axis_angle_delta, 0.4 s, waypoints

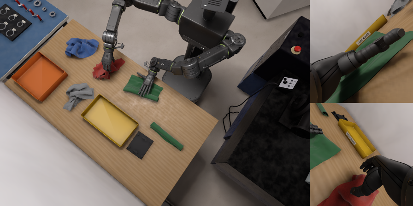R 527 -399 931, 0 -1 -100, 97 25 0, 56, tips 13 5 104, 18 73 105, 3 74 105, -10 74 102, -22 72 92. L 499 -155 800, 38 5 -92, -92 -10 -39, 81, tips 103 -3 28, 22 -123 78, 4 -130 84, -14 -123 80, -34 -104 71. Base. Camera 874 176 2095, -24 -16 -96, -55 84 0

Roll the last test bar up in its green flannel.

right position: 0.1 0.0 0.0; gripper: 5.6; thumb: 0.0 0.1 0.1; index: 0.0 0.0 0.0; middle: 0.0 -0.1 0.0; ring: 0.0 0.0 0.0; little: -0.1 0.3 -0.1
left position: 0.4 0.1 -0.3; rotation: -0.19 0.98 -0.09 1.2; thumb: 0.0 0.0 0.0; index: 0.1 0.1 0.1; middle: -0.1 0.1 0.2; ring: 0.0 0.1 0.2; little: 0.0 0.1 0.0
base: -0.1 0.0 0.0
